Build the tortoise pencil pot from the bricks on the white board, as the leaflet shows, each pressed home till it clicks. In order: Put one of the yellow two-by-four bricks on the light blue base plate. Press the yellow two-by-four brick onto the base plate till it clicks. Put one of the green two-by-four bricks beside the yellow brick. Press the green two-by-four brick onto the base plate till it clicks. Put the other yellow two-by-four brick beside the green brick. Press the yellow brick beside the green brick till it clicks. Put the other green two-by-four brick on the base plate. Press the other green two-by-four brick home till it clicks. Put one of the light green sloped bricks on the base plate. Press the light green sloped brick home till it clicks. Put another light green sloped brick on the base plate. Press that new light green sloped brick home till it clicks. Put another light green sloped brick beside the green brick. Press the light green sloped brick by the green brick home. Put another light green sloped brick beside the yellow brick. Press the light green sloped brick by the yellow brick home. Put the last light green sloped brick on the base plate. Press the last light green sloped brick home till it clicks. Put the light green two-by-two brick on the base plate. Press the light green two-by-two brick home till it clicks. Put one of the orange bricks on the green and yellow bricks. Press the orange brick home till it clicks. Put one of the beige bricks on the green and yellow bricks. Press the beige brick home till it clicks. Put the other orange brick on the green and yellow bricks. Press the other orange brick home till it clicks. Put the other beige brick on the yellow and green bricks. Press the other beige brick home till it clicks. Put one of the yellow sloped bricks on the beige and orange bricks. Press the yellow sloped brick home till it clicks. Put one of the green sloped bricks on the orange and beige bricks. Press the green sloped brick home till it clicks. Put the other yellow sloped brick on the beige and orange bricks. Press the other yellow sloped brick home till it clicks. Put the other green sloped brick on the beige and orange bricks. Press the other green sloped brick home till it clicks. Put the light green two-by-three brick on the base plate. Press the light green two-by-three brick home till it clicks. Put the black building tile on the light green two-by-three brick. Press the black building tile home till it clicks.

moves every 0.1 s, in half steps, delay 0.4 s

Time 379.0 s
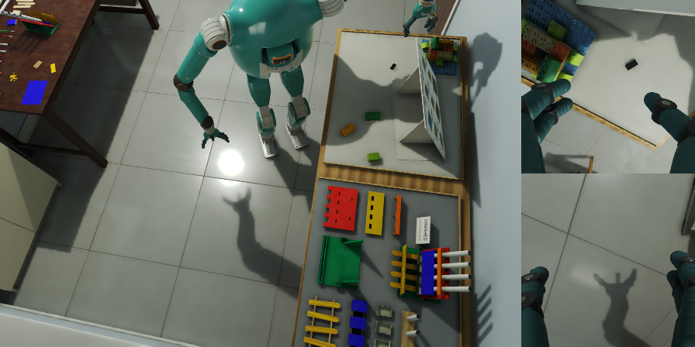C565 R386990524499600500596501528126t500425646i512574647m488574647e376859535 L632825552502600499406502466078t500548645i512452647m488453647e603779621

L409514416501474504500e545476410
L414522414498480502500
L420528413
L424534410500496502500
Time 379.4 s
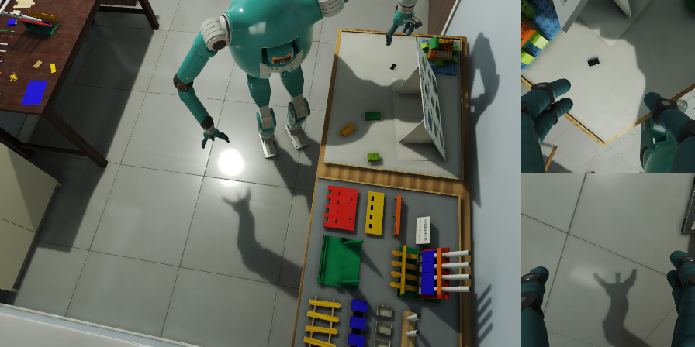C565 R386990524499600500596501528126t500425646i512574647m488574647e376859535 L610821539502600500418502442078t500548645i512452647m488453647e609775613

L430540407
L434544409
L438548408498500500500
L440554408e489504372
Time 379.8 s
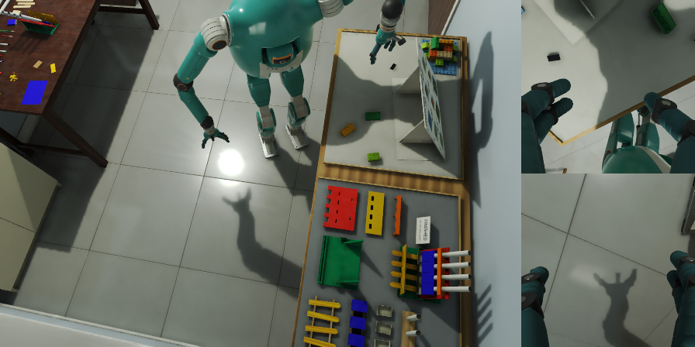C565 R386990524499600500596501528126t500425646i512574647m488574647e375859535 L591825521501600500427501432078t500548645i512452647m488453647e617770591

L444558409
L446560411
L449564413
L451566416
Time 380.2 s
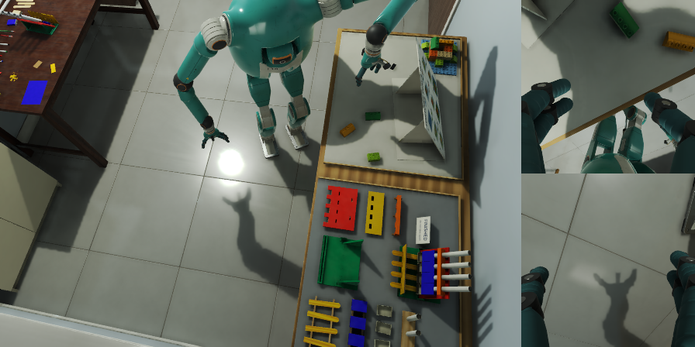C565 R386990524499600500596501528126t500425646i512574647m488574647e375859535 L576835502500600501427501431078t500548645i512452647m488453647e620768562

L455568426
L463566441
L474554463
L487540482
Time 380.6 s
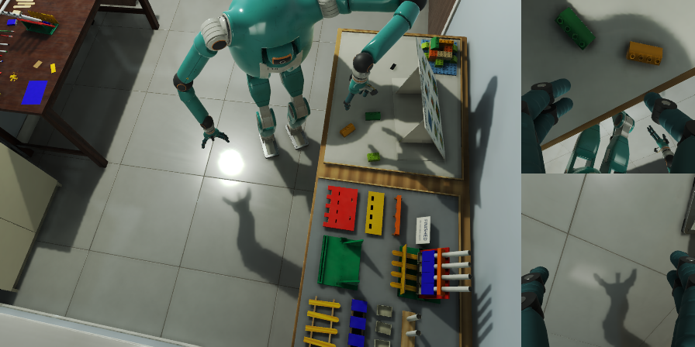C565 R386990524499600500596501528126t500425646i512574647m488574647e375859535 L564848482500600501427501431078t500548645i512452647m488453647e614772535

L495522495
hold
L500500500
hold
